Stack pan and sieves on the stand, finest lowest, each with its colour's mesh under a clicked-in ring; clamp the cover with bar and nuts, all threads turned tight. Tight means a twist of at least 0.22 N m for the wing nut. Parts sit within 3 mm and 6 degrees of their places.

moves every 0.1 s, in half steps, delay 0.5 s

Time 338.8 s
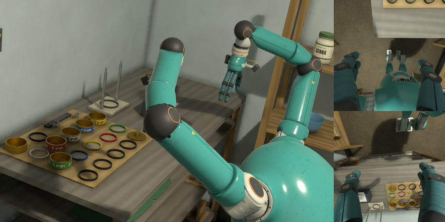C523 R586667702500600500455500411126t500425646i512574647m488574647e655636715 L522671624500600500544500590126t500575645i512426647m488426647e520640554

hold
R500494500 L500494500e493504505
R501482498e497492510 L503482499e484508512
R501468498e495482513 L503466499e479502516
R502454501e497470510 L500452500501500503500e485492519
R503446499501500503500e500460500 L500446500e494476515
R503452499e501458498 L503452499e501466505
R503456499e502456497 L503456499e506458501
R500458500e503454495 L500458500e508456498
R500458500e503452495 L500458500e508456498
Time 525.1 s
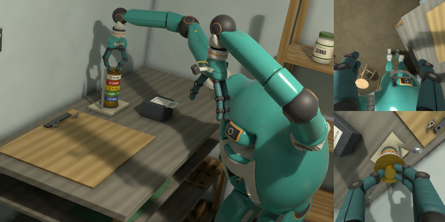C523 R471697810498600500407498464019t500481645i512517647m488517647e545635794 L553645606500600500445500584126t500575645i512426647m488426647e608621570

R500480500
hold
hold
R500500500m500501500
Rt500493503i500507502m500507502
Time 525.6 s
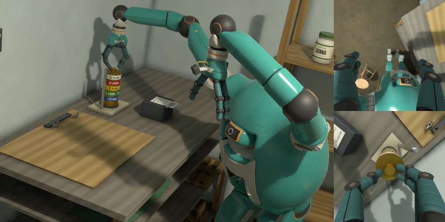C523 R471691810498600500407498464035t500473645i512525647m488525647e545634794 L553645606500600500445500584126t500575645i512426647m488426647e608621570

Rt500481504i500522504m500522504
Rt500463502i500532502m500532502
Rt500464499i500539498m500539498
Rt500471496
Rt500484496i500517496m500517496
Ri500506498m500506498
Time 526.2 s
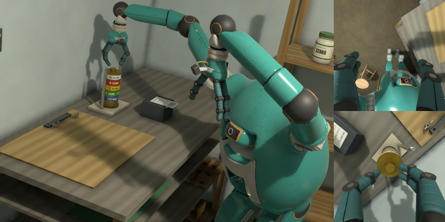C523 R471690810498600500407498464052t500465648i512534649m488534649e545634794 L553645606500600500445500584126t500575645i512426647m488426647e608621570

hold
R500496500t500504500i500496500m500496500
R498484499t500513500i500488500m500488500
R495472493i500488500m500488500
R481470468500506500500t500510500i500489500m500489500
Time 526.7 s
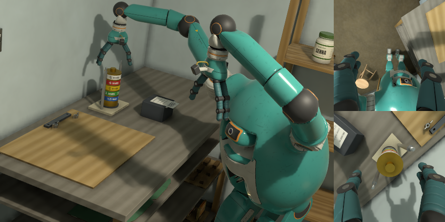C523 R471690810498600500407498464126t500425646i512573647m488573647e545634794 L553645606500600500445500584126t500575645i512426647m488426647e608621570

R463476444500514500500t500507500i500490500m500490500
R449490425500520500500t500506500i500496500m500496500
R442502416500524500500t500505500i500496500m500496500
R442508412500524500500t500498500i500499500m500499500
R442514412500524500500t500501501i500494500m500494500
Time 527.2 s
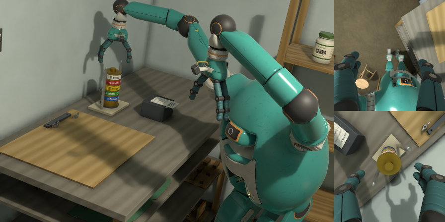C523 R470685808498600500406498465106t500437646i512560647m488560647e543634793 L553645606500600500445500584126t500575645i512426647m488426647e608621570

R445528415500524500500t500502500i500498500m500498500
R446542421500526500500t500502500i500500499m500500499
R449556427500526500500t500508500i500496500m500496500
R455566430499524502500t500502499i500500499m500500499
R459572435501524503500t500505499i500496500m500496500
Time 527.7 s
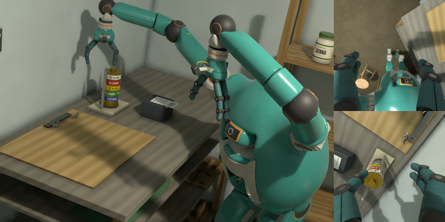C523 R455685785499600500401499486095t500442646i512554647m488554647e529643787 L553645606500600500445500584126t500575645i512426647m488426647e608621570

R460574438502524501500t500498499i500502500m500502500
R458574437500524500500e460538454
R458574437500524500500t500498500
R463574444501524503500
R470576455501522503500
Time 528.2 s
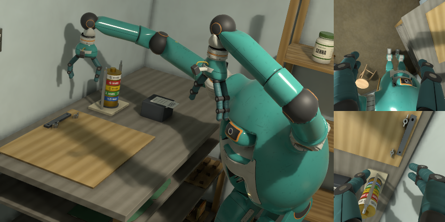C523 R442700765499600500400499510086t500448646i512551646m488551646e515654778 L553645606500600500445500584126t500575645i512426647m488426647e608621570

R481570473500518500500
R490558485500514500500
R497542494499510502500
R498526499499506502500
R500512500
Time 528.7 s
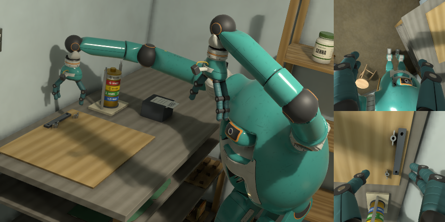C523 R432721750499600500405499532089t500447645i512552647m488552647e506666765 L553645606500600500445500584126t500575645i512426647m488426647e608621570

hold
hold
hold
R499508502
R497518501
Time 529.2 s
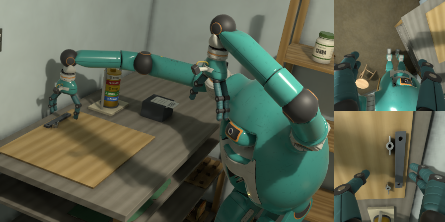C523 R431731748499600500408499540089t500447645i512552647m488552647e504671762 L553645606500600500445500584126t500575645i512426647m488426647e608621570

R498526499
R498530499502500501500
R500524500
R500516500
hold
R500502500
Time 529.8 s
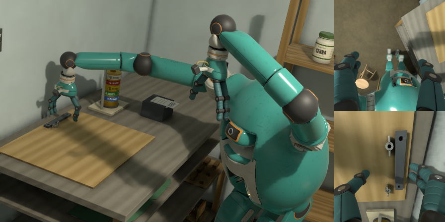C523 R430734748499600500408499540089t500447645i512552647m488552647e504672762 L553645606500600500445500584126t500575645i512426647m488426647e608621570

hold
hold
R505500499t500506500i500496500m500496500
R509500496i500495500m500495500
R513500494i500495500m500495500
